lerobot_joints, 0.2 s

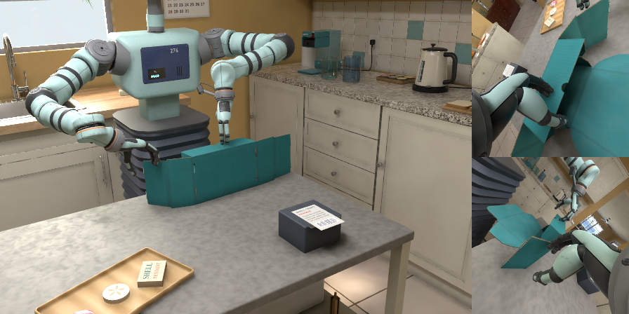R joints 46 60 -42 76 150 -91 -55, 474 -258 146, -3 26 -97, -6 96 26, 53, tips 13 7 105, 18 72 105, 4 72 105. L joints 86 44 -83 111 87 -80 90, 427 32 173, -21 9 -97, -89 40 23, 52, tips 12 -6 105, 18 -71 105, 3 -71 105. Torso joints 309. Base. Camera 1636 -644 605, -81 48 -34, 52 85 -3
{"right_j1.pos": 46.1, "right_j2.pos": 59.6, "right_j3.pos": -41.5, "right_j4.pos": 76.2, "right_j5.pos": 150.2, "right_j6.pos": -91.5, "right_j7.pos": -55.1, "right_grip.pos": 66, "right_thumb_x.pos": 12.8, "right_thumb_y.pos": 6.5, "right_thumb_z.pos": 104.6, "right_index_x.pos": 17.8, "right_index_y.pos": 72.1, "right_index_z.pos": 105.3, "right_middle_x.pos": 3.8, "right_middle_y.pos": 71.8, "right_middle_z.pos": 105.5, "left_j1.pos": 86.0, "left_j2.pos": 43.9, "left_j3.pos": -83.0, "left_j4.pos": 111.3, "left_j5.pos": 87.5, "left_j6.pos": -80.0, "left_j7.pos": 90.0, "left_grip.pos": 65, "left_thumb_x.pos": 12.4, "left_thumb_y.pos": -6.3, "left_thumb_z.pos": 104.6, "left_index_x.pos": 17.9, "left_index_y.pos": -71.4, "left_index_z.pos": 105.5, "left_middle_x.pos": 3.4, "left_middle_y.pos": -71.0, "left_middle_z.pos": 105.3, "t1.pos": 309.2, "forward.pos": 0.0, "left.pos": 0.0, "turn_left.pos": 0.0}

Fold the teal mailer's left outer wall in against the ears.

{"right_j1.pos": 45.2, "right_j2.pos": 56.8, "right_j3.pos": -41.7, "right_j4.pos": 72.4, "right_j5.pos": 148.4, "right_j6.pos": -91.3, "right_j7.pos": -58.0, "right_grip.pos": 66, "right_thumb_x.pos": 12.8, "right_thumb_y.pos": 6.4, "right_thumb_z.pos": 104.5, "right_index_x.pos": 17.5, "right_index_y.pos": 71.7, "right_index_z.pos": 105.4, "right_middle_x.pos": 3.8, "right_middle_y.pos": 71.6, "right_middle_z.pos": 105.4, "left_j1.pos": 85.2, "left_j2.pos": 42.9, "left_j3.pos": -83.8, "left_j4.pos": 109.1, "left_j5.pos": 88.4, "left_j6.pos": -79.9, "left_j7.pos": 88.6, "left_grip.pos": 79, "left_thumb_x.pos": 12.2, "left_thumb_y.pos": -7.0, "left_thumb_z.pos": 104.7, "left_index_x.pos": 16.9, "left_index_y.pos": -84.1, "left_index_z.pos": 104.0, "left_middle_x.pos": 3.4, "left_middle_y.pos": -80.7, "left_middle_z.pos": 106.3, "t1.pos": 308.5, "forward.pos": 0.2, "left.pos": -0.1, "turn_left.pos": 0.0}
